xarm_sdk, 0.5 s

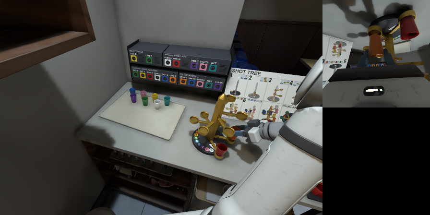R 421 -248 116, 66 39 -64, -52 86 0, 41. Base. Head -6 39. Camera 9 141 621, 77 -8 -63, -11 -99 0
arm.set_servo_cartesian([421.4, -247.7, 116.2, -179.9, 50.1, -148.9])
arm.set_gripper_position(318)
base.move(0.0, 0.0, 0.0)
head.move(-6.2, 39.2)

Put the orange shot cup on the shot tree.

arm.set_servo_cartesian([422.1, -246.9, 98.1, -179.9, 50.1, -148.9])
arm.set_gripper_position(299)
base.move(-0.1, 0.0, 0.0)
